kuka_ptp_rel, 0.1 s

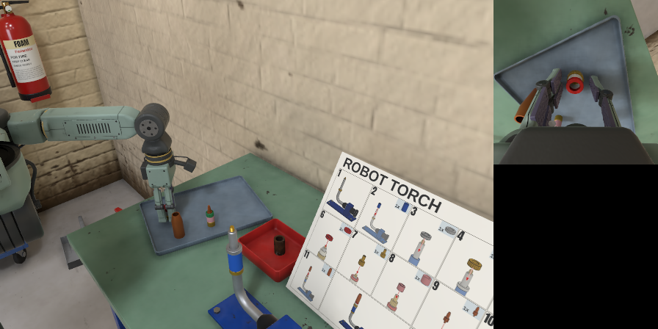R joints -67 91 91 127 89 89 -1, 611 25 30, 0 0 -100, 85 52 0, 48. Torso joints 617. Base. Camera -3 -650 673, 71 49 -51, 53 -84 -7

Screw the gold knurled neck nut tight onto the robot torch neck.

PTP_REL {A1 0.09, A2 -0.04, A3 0.14, A4 -0.10, A5 0.11, A6 -0.08, A7 0.01}
